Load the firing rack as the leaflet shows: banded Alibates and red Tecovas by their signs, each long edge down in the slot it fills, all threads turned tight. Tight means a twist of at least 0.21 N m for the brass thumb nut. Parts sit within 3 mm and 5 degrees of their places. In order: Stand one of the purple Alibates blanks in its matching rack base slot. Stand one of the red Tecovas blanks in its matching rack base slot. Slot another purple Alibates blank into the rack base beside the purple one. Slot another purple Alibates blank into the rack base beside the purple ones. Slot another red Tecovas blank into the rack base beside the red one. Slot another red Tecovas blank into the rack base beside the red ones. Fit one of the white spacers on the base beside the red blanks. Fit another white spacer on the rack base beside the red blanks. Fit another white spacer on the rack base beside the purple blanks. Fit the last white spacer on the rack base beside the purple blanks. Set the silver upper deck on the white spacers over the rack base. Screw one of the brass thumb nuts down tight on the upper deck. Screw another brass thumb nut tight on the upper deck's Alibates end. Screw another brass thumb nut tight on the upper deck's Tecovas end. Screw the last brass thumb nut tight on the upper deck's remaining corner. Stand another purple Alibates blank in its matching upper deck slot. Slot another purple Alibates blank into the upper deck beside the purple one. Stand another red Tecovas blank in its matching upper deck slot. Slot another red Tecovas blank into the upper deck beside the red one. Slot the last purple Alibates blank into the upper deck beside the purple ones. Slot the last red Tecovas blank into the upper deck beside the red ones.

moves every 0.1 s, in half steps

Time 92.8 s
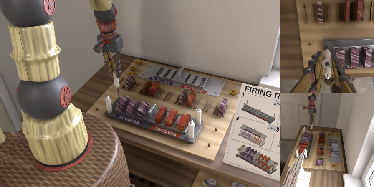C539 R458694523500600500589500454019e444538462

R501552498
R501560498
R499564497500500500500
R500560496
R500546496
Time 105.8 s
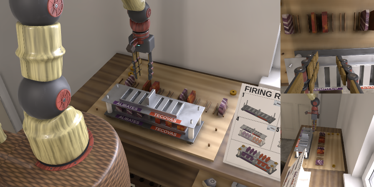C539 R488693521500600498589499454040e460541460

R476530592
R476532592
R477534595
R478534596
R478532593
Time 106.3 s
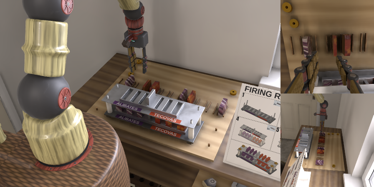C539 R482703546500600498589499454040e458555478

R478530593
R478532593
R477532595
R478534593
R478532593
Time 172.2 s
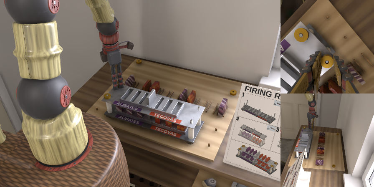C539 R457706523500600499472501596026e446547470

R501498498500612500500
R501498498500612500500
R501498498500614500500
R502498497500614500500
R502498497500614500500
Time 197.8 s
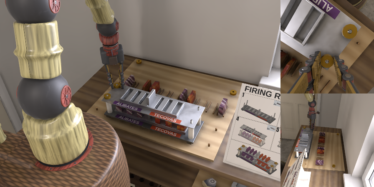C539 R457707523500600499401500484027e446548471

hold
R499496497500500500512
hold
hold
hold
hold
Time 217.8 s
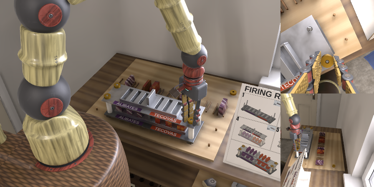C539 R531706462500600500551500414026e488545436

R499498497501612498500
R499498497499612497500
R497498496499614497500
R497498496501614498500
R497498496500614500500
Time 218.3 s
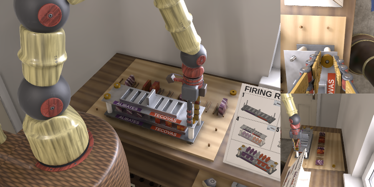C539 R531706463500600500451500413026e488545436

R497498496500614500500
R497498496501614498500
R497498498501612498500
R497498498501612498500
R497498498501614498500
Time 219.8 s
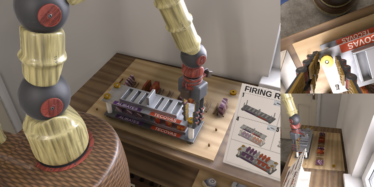C539 R532707463500600500426500568036e488546436

R497496498500412500500
R497496498500392500500
R497496498500388500500
R499496497500386500500
R499498497500386500500
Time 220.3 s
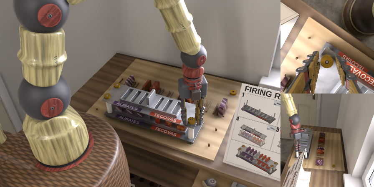C539 R532706462500600500403500474036e488545436

R498498499500388500500
R497496498500388500500
R498496499500386500500
R499496497498386499500
R499496497498388499500
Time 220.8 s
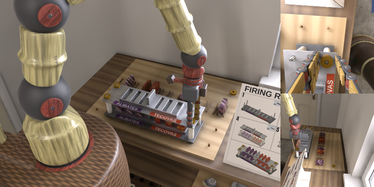C539 R532706462500600499473499404036e488546436

R498496499500388500500
R498498499500388500500
R498498499500386500500
R498496499500386500500
R498496499500388500500
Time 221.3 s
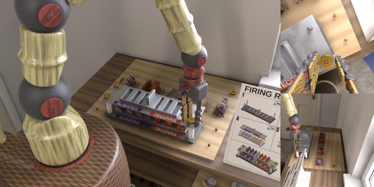C539 R532706462500600500570500428036e488545436

R497496501500388500500
R497496501498386499500
R499496502498386499500
R497498501500388500500
R498498499500388500500
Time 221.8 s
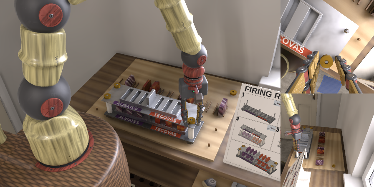C539 R532707463500600500597500524036e488546436

R497496498500388500500
R496496500500386500500
R496496500500386500500
R497498501500388500500
R498496499500388500463
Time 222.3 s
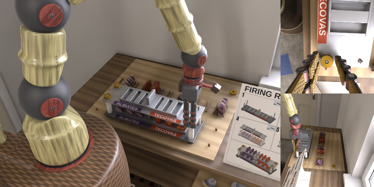C539 R532707463500600500528500596036e488545436

R497496498500386500500
R497496498500394500500
R497498498501434498500
R497498501501476498500
hold
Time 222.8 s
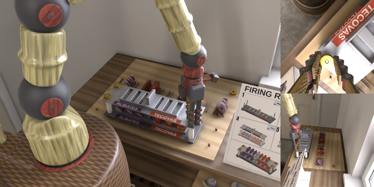C539 R532706463500600500468500595027e488545436

hold
R497498498500546500500
R498498499500594500500
R498498499500612500500
R498498499500612500500
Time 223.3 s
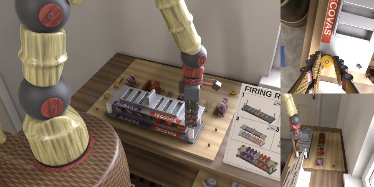C539 R532706463500600500531500595026e488545436

R498498499500612500500
R498498499500614500500
R498498499502614501500
R498498499503614499500
R498498499501612498500
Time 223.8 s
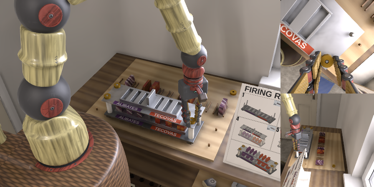C539 R532707462500600500598500521026e488546436

R498498499500612500500
R498498499501614498500
R498498499501614498500
R498498499501614498500
R498498499501614498500
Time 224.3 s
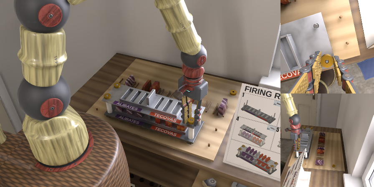C539 R532707462500600499567499426026e488546436

R498498499501612498500
R498498499501612498500
R498498499501614498500
R498498499501614498500
R498498499501614498500
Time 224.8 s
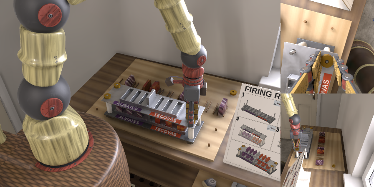C539 R531707462500600499470499405026e488546436

R498498499501612498500
R498498499501612498500
R498498499501614498500
R498498499501614498500
R497498498501614498500
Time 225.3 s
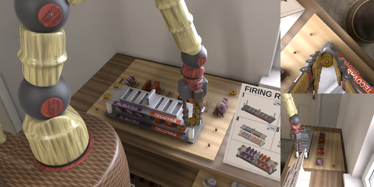C539 R531707463499600500403499478026e488546436

R497498498501614498500
R497498498501612498500
R497498498501612498500
R497498498498606499510
R497498498498568499500
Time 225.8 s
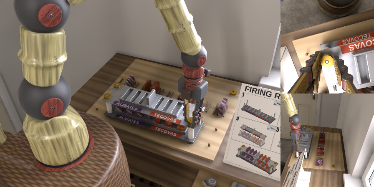C539 R532707463500600500428500569026e488546436

hold
hold
hold
hold
R500496500500492500500
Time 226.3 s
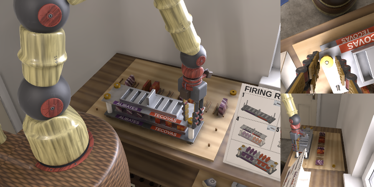C539 R531707463500600499430501572036e488546436

R498496499500454500500
R498496499500412500500
R497496498500392500500
R497496498500388500500
R497496498500386500500
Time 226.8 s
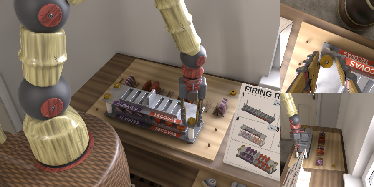C539 R531707462500600499400500496036e488546436

R499496497500386500500
R499496497500388500500
R498498499500388500500
R498498499500388500500
R498496499500386500500
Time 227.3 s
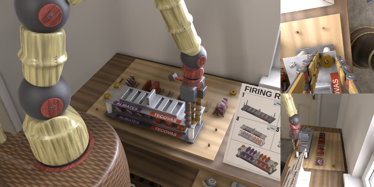C539 R531707462500600500453500412036e488546436

R498496499500386500500
R498496499498388499500
R498496499498388499500
R498496499500386500500
R498498499500386500500
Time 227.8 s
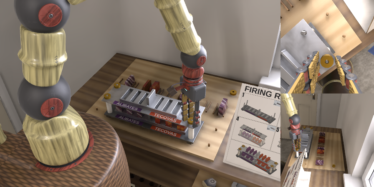C539 R532707462500600500553500415036e488546436

R500498500500388500500
R500496500500388500500
R498496499500388500500
R497496498498386499500
R496498500498386499500
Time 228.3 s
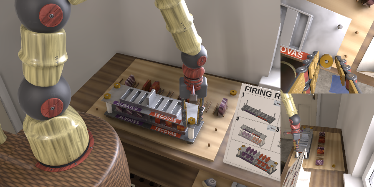C539 R532707462500600499600500504036e488546436

R497498501500388500500
R497496501500388500500
R498496499500388500500
R496496500500386500500
R496498500500386500500
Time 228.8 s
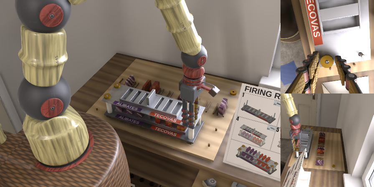C539 R532707463500600500547500588036e488546436

R496496500500388500463
R497496498500388500500
R498496499500394500500
R498498499501432498500
hold
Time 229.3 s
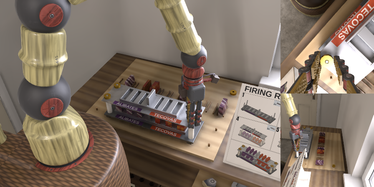C539 R532707463500600500468500595028e488546436

hold
hold
hold
R498496499500546500500
R498496499500592500500
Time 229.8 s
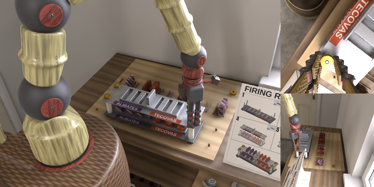C539 R532707463500600500490500600027e488546436

R498496499500612500500
R498496499500612500500
R498496499500614500500
R498496499500614500500
R498496499500612500500
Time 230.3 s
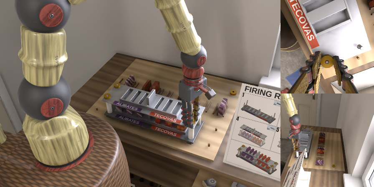C539 R532707463500600499581500559027e488546436

R498496499501612498500
R498496499503614499500
R499496497503614499500
R499496497500612500500
R499496497500612500500
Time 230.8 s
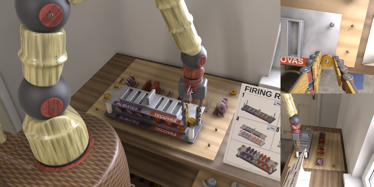C539 R532707462500600499592500460026e488546436

R499496497501614498500
R497496496501614498500
R497496496500614500500
R497496498500614500500
R497496498501612498500
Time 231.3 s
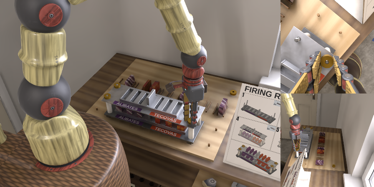C539 R532707462500600499511499401026e488546436

R497496498501612498500
R497496498501614498500
R497496498503614499500
R497496498503612499500
R497496498501612498500
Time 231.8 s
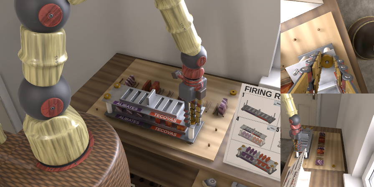C539 R531707462500600500420500440026e488546436

R497496498501614498500
R496496500501614498500
R497496501501614498500
R497496501500612500500
R497496501500612500500
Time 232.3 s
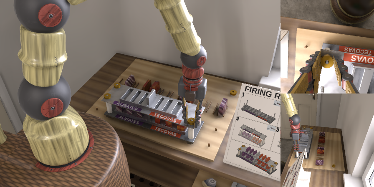C539 R531707462500600500408500539026e488546436

R497496501501606498510
R498496499501568498500
hold
R498496499500504500500
hold
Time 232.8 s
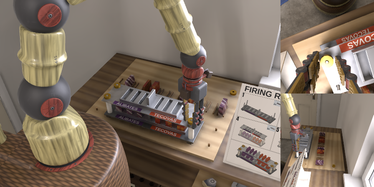C539 R531707463500600500431500572036e488546436

hold
R497498498500492500500
R497498498500454500500
R497498498500412500500
R497498498500390500500
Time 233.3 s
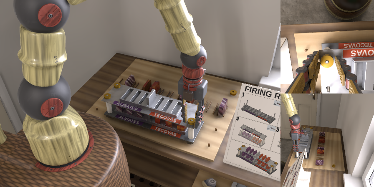C539 R531707463500600500407500537036e488546436

R497498498498386499500
R497498496498386499500
R497498496500388500500
R497498496500388500500
R499498497500386500500
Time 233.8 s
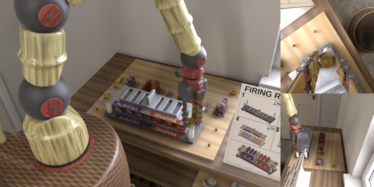C539 R531707462500600500421500438036e488546436

R498498499498386499500
R500498500498388499500
R498496499500388500500
R497498498500386500500
R498498499500386500500
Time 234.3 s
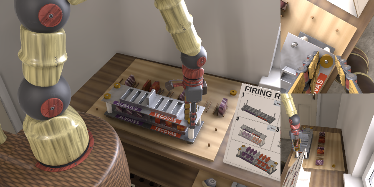C539 R531707462500600500514500401036e488546436

R500496500498386499500
R500498500498388499500
R498498499500388500500
R497498498500386500500
R498498499500386500500
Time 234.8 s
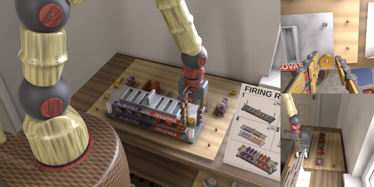C539 R532707462500600500593500463037e488546436

R497498501498388499500
R497498501498388499500
R496498500500386500500
R497498498500386500500
R497498498500388500500
